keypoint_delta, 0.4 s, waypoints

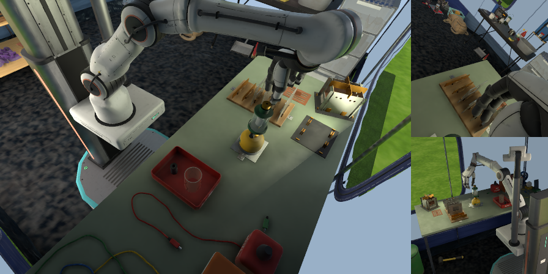R 248 447 521, 0 100 -1, 18 1 98, 42, tips 17 39 175, 33 102 178, 9 103 178, -14 57 94, -30 56 85. Base. Camera 684, 6 80 60, 100 -7 0

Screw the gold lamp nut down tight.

R480501475498500488502500513t500487502i500500500r500500500l500500500 B500500500
